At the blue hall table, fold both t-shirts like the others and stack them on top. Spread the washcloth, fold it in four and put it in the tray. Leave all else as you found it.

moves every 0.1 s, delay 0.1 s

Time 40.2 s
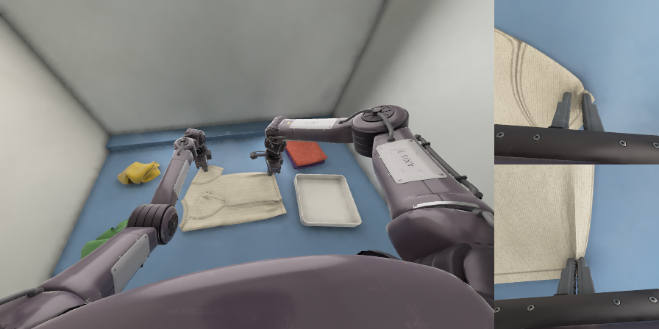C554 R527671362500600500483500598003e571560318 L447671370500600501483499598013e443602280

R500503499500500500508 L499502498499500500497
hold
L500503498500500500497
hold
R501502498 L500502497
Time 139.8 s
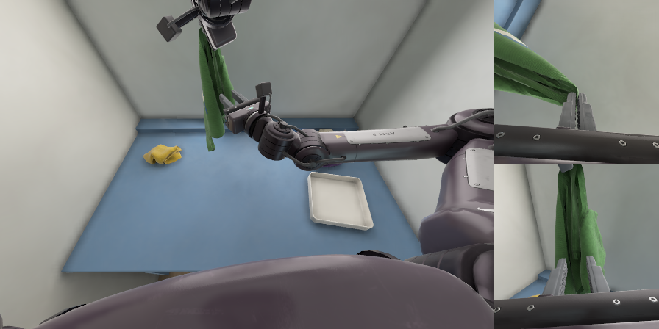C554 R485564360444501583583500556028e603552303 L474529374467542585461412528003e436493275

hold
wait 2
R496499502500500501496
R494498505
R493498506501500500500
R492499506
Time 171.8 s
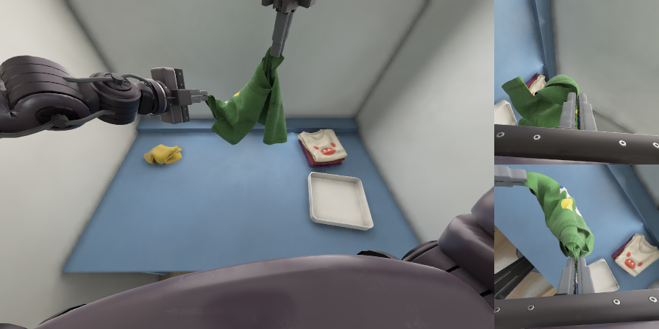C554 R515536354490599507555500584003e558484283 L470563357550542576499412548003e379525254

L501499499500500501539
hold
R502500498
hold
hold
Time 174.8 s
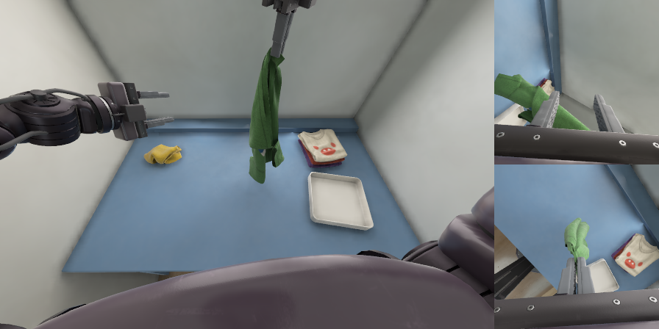C554 R516537354490599506555500584003e558485283 L448564344550542576500412548049e370540230

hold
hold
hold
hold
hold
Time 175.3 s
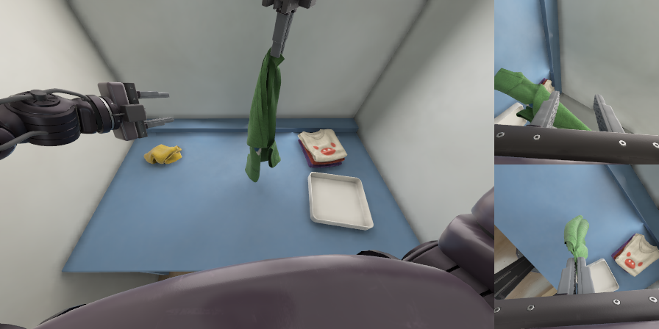C554 R516537354490599507555500584003e558485283 L448564344550542576500412548049e370540230

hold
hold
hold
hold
L502499500
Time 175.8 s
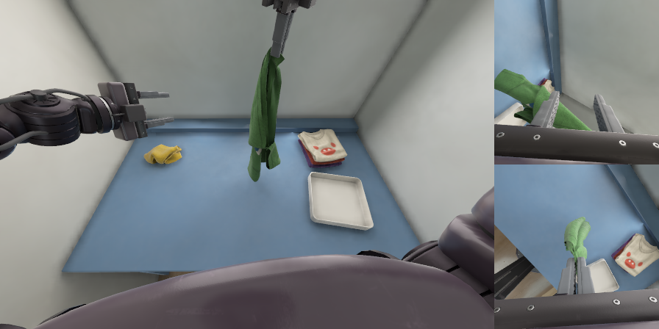C554 R516537354490599507555500584003e558485283 L448564344550542576500412548049e370540230

hold
hold
hold
hold
hold
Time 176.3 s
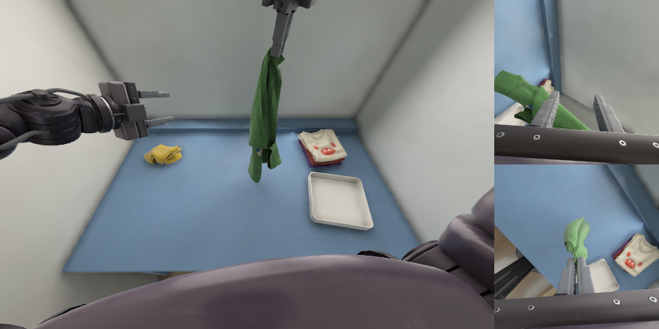C554 R516537354490599506555500584003e558485283 L449564345550542576500412548049e371540230

hold
hold
hold
hold
hold
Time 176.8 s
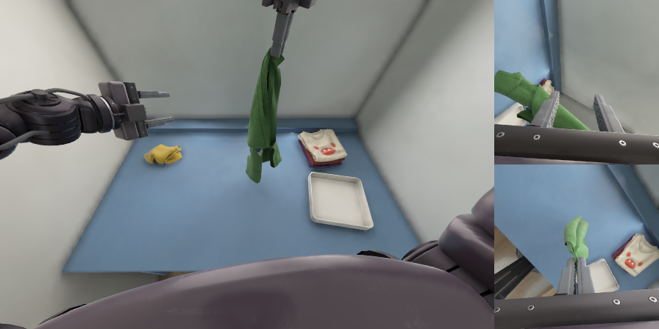C554 R516537354490599507555500584003e558485283 L449564345550542576500412548049e371540230

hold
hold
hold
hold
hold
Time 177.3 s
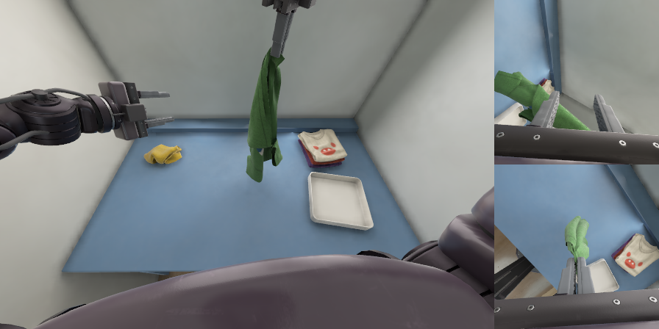C554 R516537354490599507555500584003e558485283 L449564345550542576500412548049e371540230

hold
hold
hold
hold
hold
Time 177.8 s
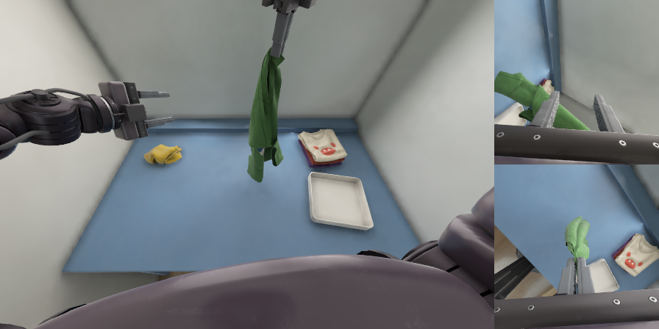C554 R516537354490599507555500584003e558485283 L449564345550542576500412548049e371540230

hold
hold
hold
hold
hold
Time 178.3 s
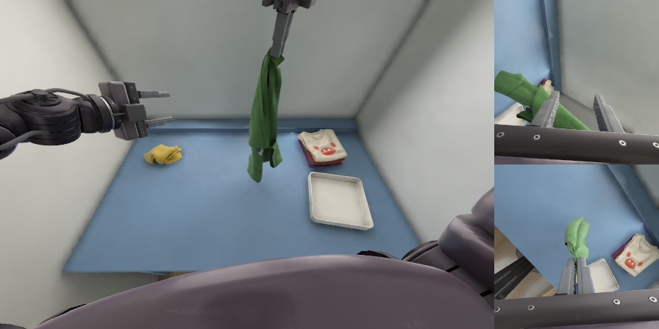C554 R516537354490599507555500584003e558485283 L449564345550542576500412548049e371540230

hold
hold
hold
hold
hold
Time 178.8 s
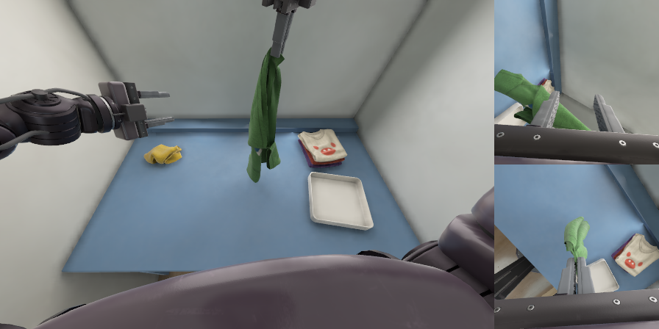C554 R516537354490599507555500584003e558485283 L449564345550542576500412548049e371540230

R501499498501494499500e496498497 L502502498502502501500
R501499498502487499500 L502505497503503502500
R500499498503484499500e497497493 L502506496504504503500
R501499499503485499500 L503506497504504503500
R501499498502485498500 L503506497504504502500
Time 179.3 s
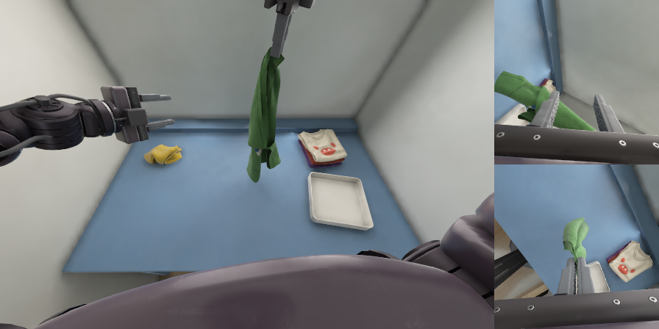C554 R515536354490599507541497591003e558483280 L449566344552540576504411545049e370541229

R501500499502484498500 L503506497504504502500
R500500499503484499500 L502507497503504503500
R501499499503485499500 L502507498503504503500
R501499499502485498500 L503506498504504503500
R501499498502484498500 L503506497504504502500
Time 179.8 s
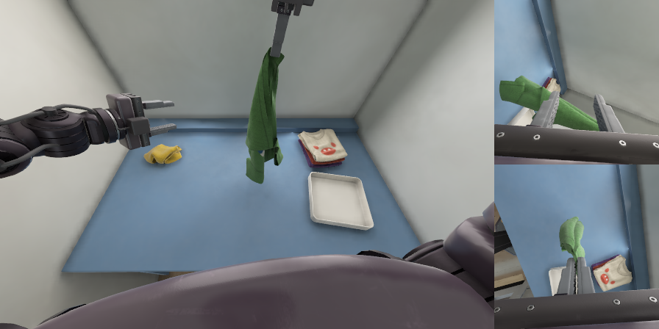C554 R515536354491599509513492599003e558482278 L450570343555538574511408538049e370543228

R500499499503484499500 L502507497504504502500
R500500499503485499500e502501503 L503507497504504503500
R501500498502485498500 L504507497503504503500
R501500499502484498500 L503507498503504502500
R501499499502484499500e500501504 L502507498504504502500
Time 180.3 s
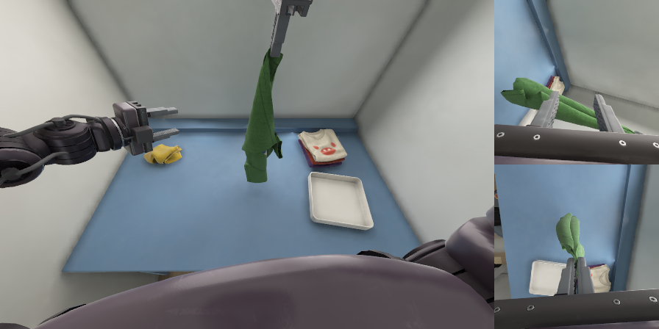C554 R514536354492599511483488598003e558481277 L451574342559536572519407531049e370544227

R501499498502485499500 L502507498503503502500
R501499499502485499500 L503508498502502501500
R501499499502484498500e497502504 L504508498502502499500
R500499498501484498500 L503508498
R500500498501485498500 L503508498501502499500
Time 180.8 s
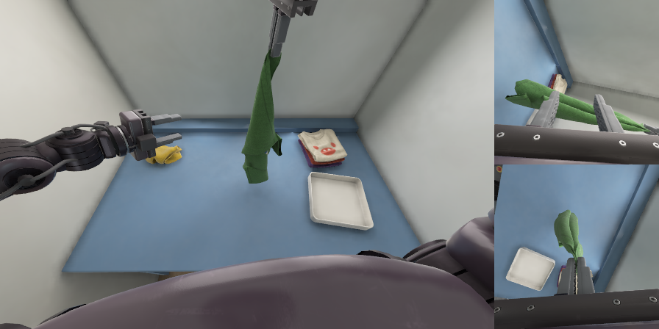C554 R514536354491599512454486588003e559481277 L452578342563533571522406525049e370546227

R500500499502485498500e498502504 L503508498501502499500
R501499499502484499500 L503508498501502499500
R502499498501484499500 L504508498502502499500
R501500498501485498500 L504508498
R500500499501485498500e496501504 L504508498501501499500
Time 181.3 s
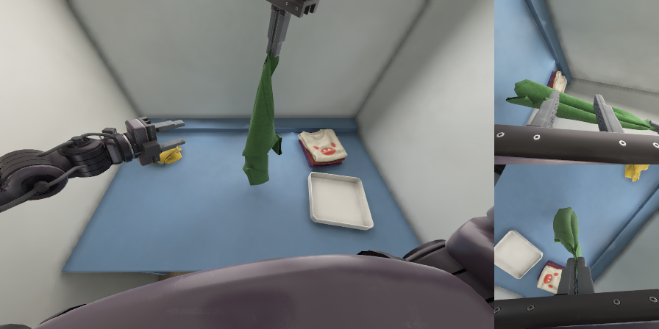C554 R514536354491599512430486570003e559481277 L453583342566530569521405522049e370546228

R500499499502484498500 L503509498501502498500
R501499499502484498500e497502504 L503508498
R501499498501485498500 L504508498501502499500
R501499498501485499500 L504507498502502499500
R501499499501485499500 L504507498502502499500
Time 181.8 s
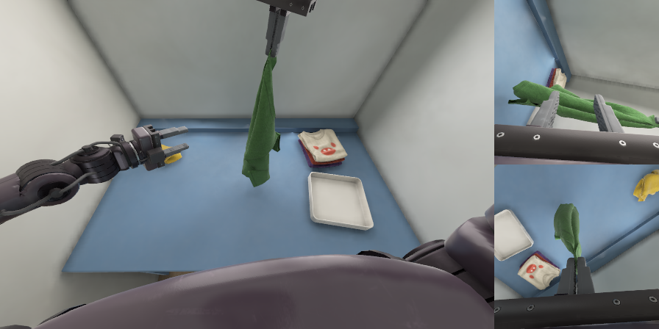C554 R513536354492599512412487546003e558481277 L454588341569527568519404519049e370547230

R501500499501484498500e497502504 L504507498
R500500499502484498500 L503508499501501499500
R500500499502485498500 L503508499501502499500e500505507
R501499498501485498500e497502503 L504507498e500506505
R501499498501484499500 L503507498500502499500e501504506
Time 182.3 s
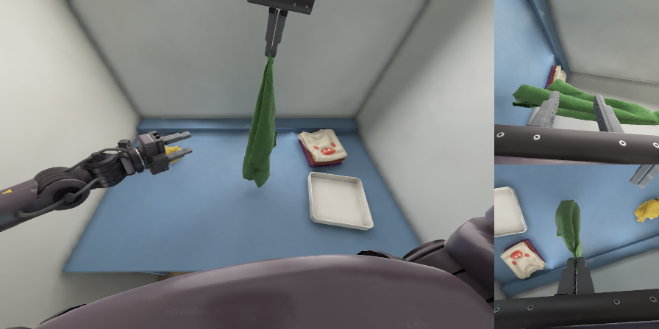C554 R512536354492599512402490518002e557481277 L455593341571524566518403516049e370548233

R501499499501484499500 L503507498501502499500e501502507
R501500499501485498500e496502504 L504507498e501503507
R500499498502485498500 L504506498501501500500
R500500498502484498500 L503507499500502499500
R501499498501484498500 L503507498500502499500
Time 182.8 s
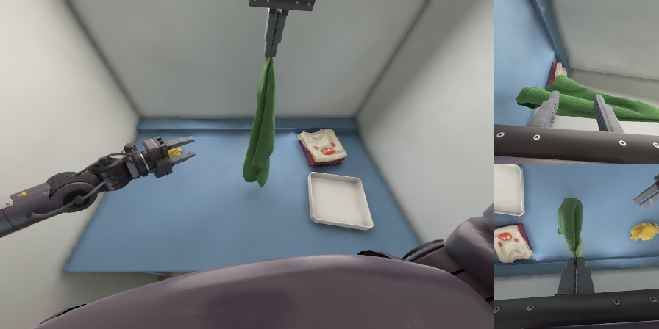C554 R512537354492599512401493488002e558482277 L457597340573523564517403515049e370550235

R501499499501485498500e496502504 L504506498501502500500
R501499499501485499500 L504507498501502500500
R501500499501484499500 L503507499
R501500498502484498500e497503504 L503506499501501499500
R500499498502484498500 L504505498501502499500
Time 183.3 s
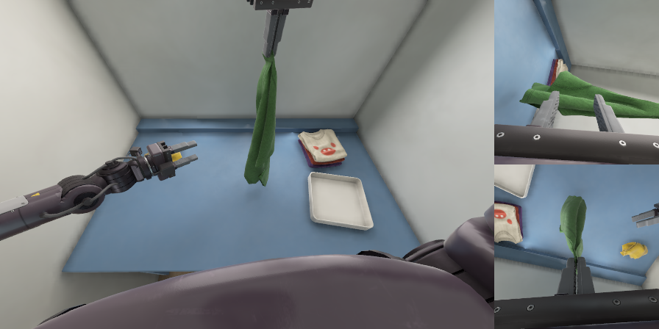C554 R511537354491599511409497459003e557481277 L458602340576521562517402513049e371551238

R500499498501485498500 L503505498
R500499498501485498500e496501504 L503505498500501500500
R501500498501484498500 L503505498500501499500
R502500499501484499500 L503504498501501499500
R501500499501485499500 L503504498501501500500
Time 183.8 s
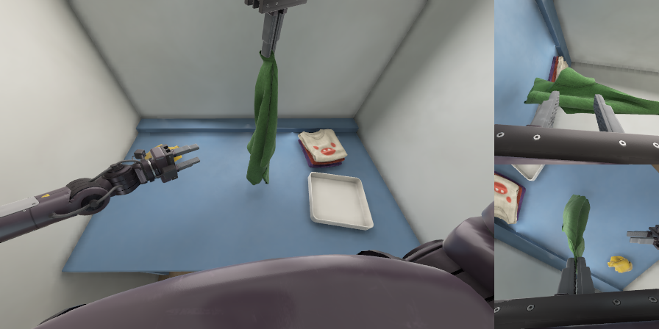C554 R511536354492599511425502434003e557482278 L459605340578519560515402512049e371552241

R501499499502485498500e497502503 L503504498501501500500
R500499498502484498500 L503504498500501499500
R500500499501484498500 L502504498500501499500
R501500499501485498500e496502504 L502504499
R501499498501485499500 L503504499501501500500
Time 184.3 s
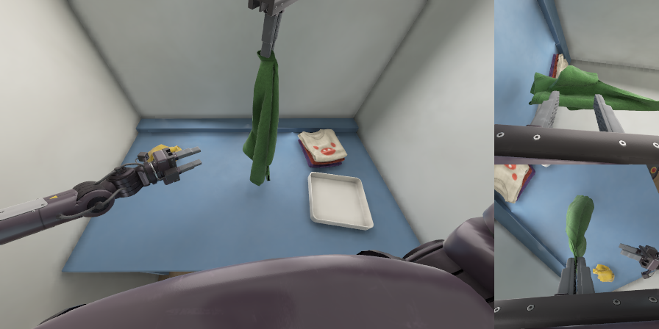C554 R510536354492599511448506414003e556481277 L460607339579518559514402511049e372553242

R501499498501484499500 L503503498501501499500
R501499499502484498500e497502504 L503503498
R501500498502485498500 L503503498
R501500499501485498500 L502503498501501499500
R501499499501484498500 L502503498
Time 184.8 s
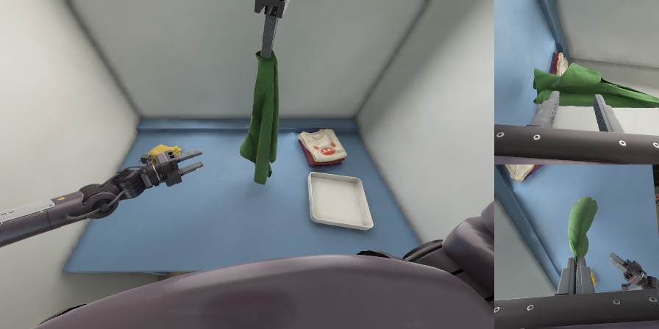C554 R510537354492599512476509403003e556482278 L461610339580517558513401510049e372555244

R500499498502484498500e497502503 L502503498500501500500
R500499498501486499500 L502502499501501500500
R502500499500492499500 L502501499
R502500499500497500500
hold
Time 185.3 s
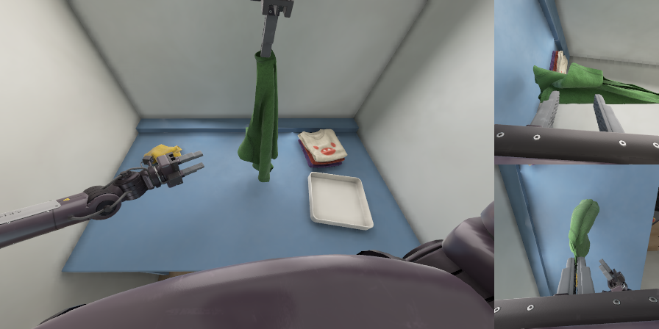C554 R509536354492599511501511401003e555481277 L461611339581515557512401508049e373556245

hold
hold
hold
hold
hold
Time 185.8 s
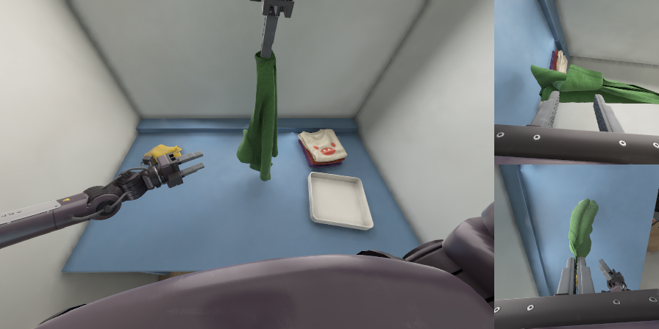C554 R509536354492599511502511401003e556481277 L461611339581515557512401508049e373556245

hold
hold
hold
hold
hold
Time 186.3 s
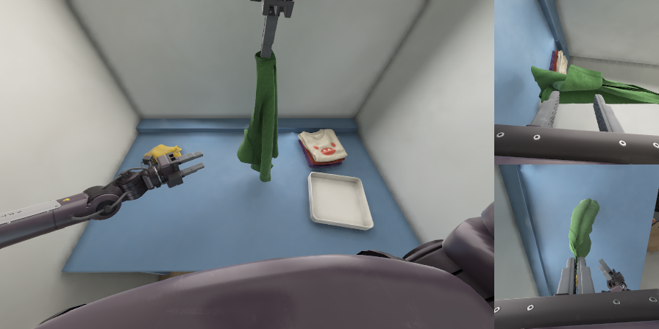C554 R509536354492599511502511401003e556481277 L461611339581515557512401508049e373556245

hold
hold
hold
hold
hold
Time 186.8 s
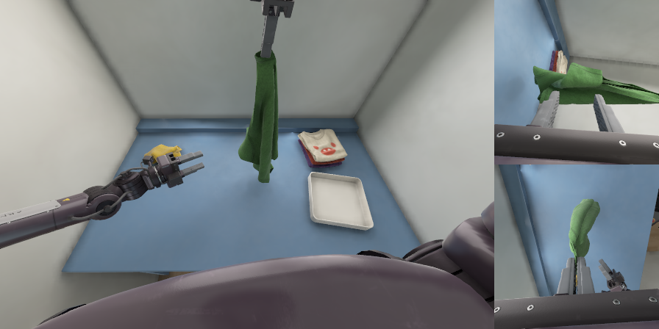C554 R509536354492599511502511401003e556481277 L461611339581515557512401508049e373556245

hold
hold
hold
L502499499499500499517
L504501501494501497500
L506503504488502495500
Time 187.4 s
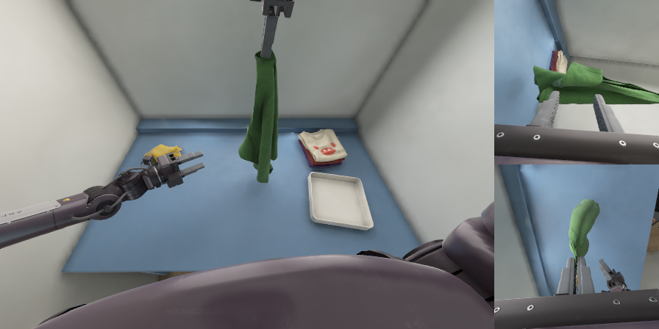C554 R509536354492599511502511401003e556481277 L461611339581515557512401509049e373556245

L507504505486502493500
L507505505486502493500
L507504505486502493500
L506503505486502493500
L506503505486502493500
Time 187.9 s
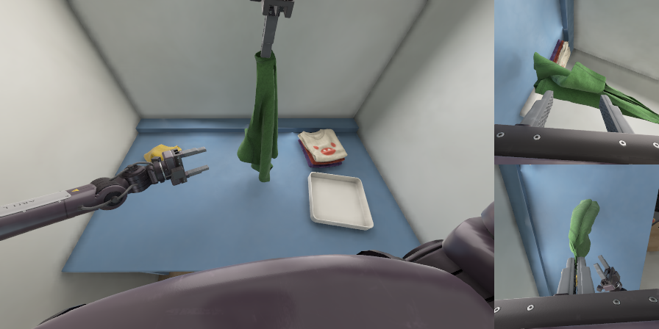C554 R509536354492599511502511401003e556481277 L464614342585517549500406533066e374557251

L507503504486502493500
L507504504486502493500
L507504505486502493500
L506503505486502493500
L507502505487502493500
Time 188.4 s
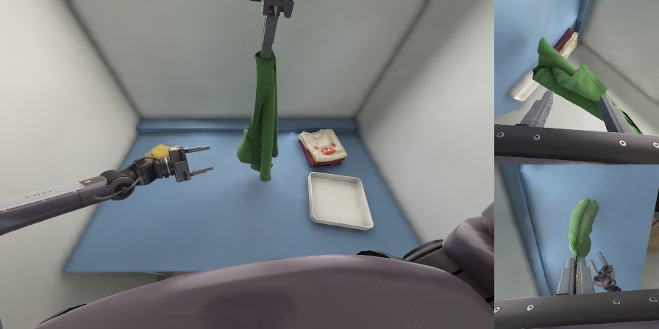C554 R509536354492599511502511401003e556481277 L467616345590517541489419557066e377560257

L507503504487502494500
L507504504486502493500
L507503505486502493500
L506503505486502493500
L506502505486502493500
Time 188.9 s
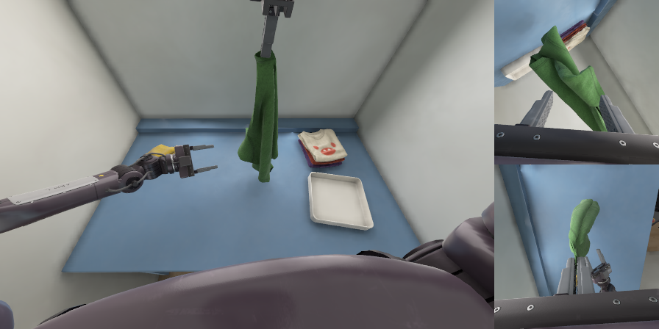C554 R509536354492599511502511401003e556481277 L470618348593514533482439577066e381565262

L506503505486501493500e510509512
L507503505486501493500
L507502505487502493500
L506503505487502493500
L506503505486502493500
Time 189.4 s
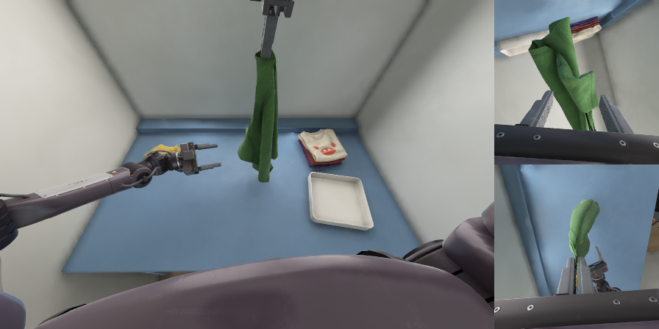C554 R509536354492599511502511401003e556481277 L473620351596509527478464591066e385570267

L507503505486502493500
L506502505486502493500
L506502505486502493500
L506502505487502494500
L504501502492501496500
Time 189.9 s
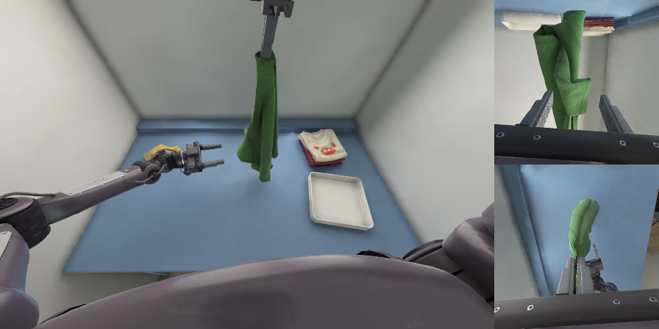C554 R509536354492599511502511401003e556481277 L476622355598501521479493597066e391577270

L502500500498500499500
L501499499
R501499498
hold
hold
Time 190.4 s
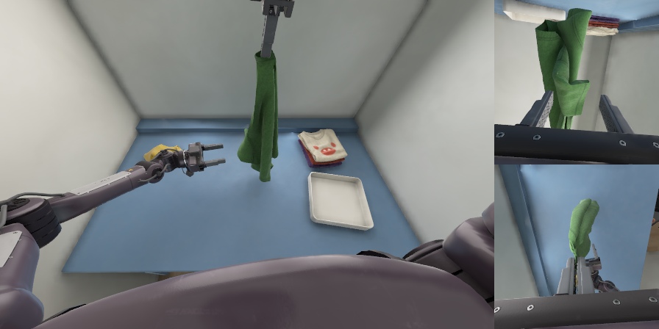C554 R509536354492599511502511401003e556481277 L477623356598500520480500598066e392579271

hold
hold
hold
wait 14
L507498491500494500511
L513497484500488500500
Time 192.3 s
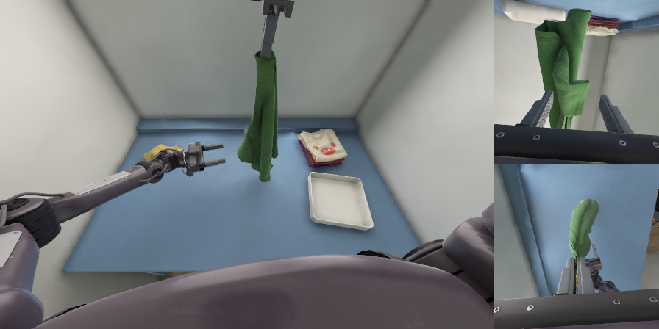C554 R509536354492599511502511401003e556481277 L477623356598500521479500598066e392579271

L515496484500485500500
R501499497501500500500 L515496487500485500500
L515497493501486500500
R502500500 L515498499501488501500e501505497
L516499502500492501500e505504504
